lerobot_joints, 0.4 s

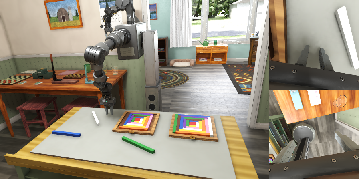R joints -24 139 38 123 -66 38 157, 414 -349 518, 0 0 -100, 0 -100 0, 110. L joints 22 86 -97 124 -19 -36 9, 132 473 59, 0 0 -100, 100 -5 0, 28. Torso joints 859. Base. Camera -449 1636 711, 28 -89 -35, -96 -27 -8
{"right_j1.pos": -23.6, "right_j2.pos": 139.0, "right_j3.pos": 37.9, "right_j4.pos": 122.5, "right_j5.pos": -65.6, "right_j6.pos": 37.7, "right_j7.pos": 157.4, "right_grip.pos": 100, "left_j1.pos": 22.5, "left_j2.pos": 85.8, "left_j3.pos": -97.3, "left_j4.pos": 123.7, "left_j5.pos": -18.8, "left_j6.pos": -36.2, "left_j7.pos": 9.0, "left_grip.pos": 26, "t1.pos": 859.4, "forward.pos": 0.0, "left.pos": 0.0, "turn_left.pos": 0.0}

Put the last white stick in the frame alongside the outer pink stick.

{"right_j1.pos": -23.6, "right_j2.pos": 139.0, "right_j3.pos": 37.9, "right_j4.pos": 122.5, "right_j5.pos": -65.6, "right_j6.pos": 37.7, "right_j7.pos": 157.4, "right_grip.pos": 100, "left_j1.pos": 28.0, "left_j2.pos": 84.0, "left_j3.pos": -91.9, "left_j4.pos": 120.0, "left_j5.pos": -31.2, "left_j6.pos": -31.9, "left_j7.pos": 33.1, "left_grip.pos": 26, "t1.pos": 859.4, "forward.pos": 0.2, "left.pos": 0.0, "turn_left.pos": 0.0}
